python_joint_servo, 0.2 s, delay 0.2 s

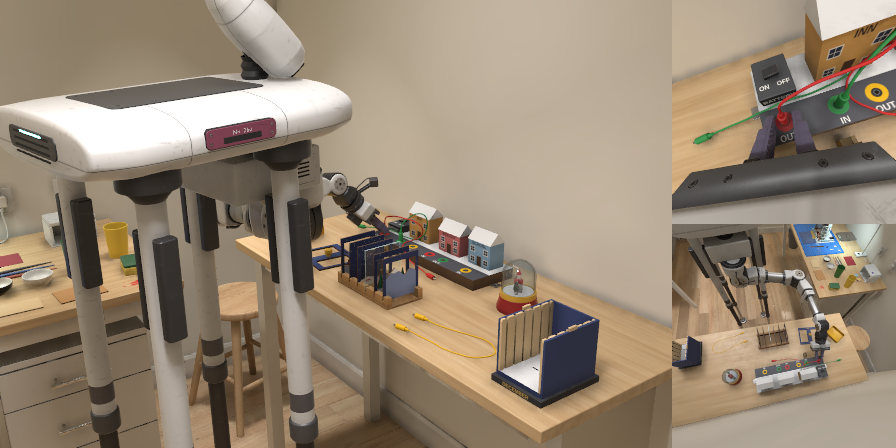R joints -85 80 92 89 88 44 16, 820 313 51, 68 -19 -71, -27 -96 0, 23. Torso joints 614. Base. Camera -664 -1158 787, 63 71 -33, 74 -67 -3
arm.servo_j([-1.477, 1.401, 1.611, 1.548, 1.540, 0.768, 0.282])
arm.gripper.move(0.023)
torso.move(0.614)
base.move(0.000, 0.000, 0.000)

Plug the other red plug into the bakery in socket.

arm.servo_j([-1.537, 1.446, 1.600, 1.626, 1.529, 0.805, 0.208])
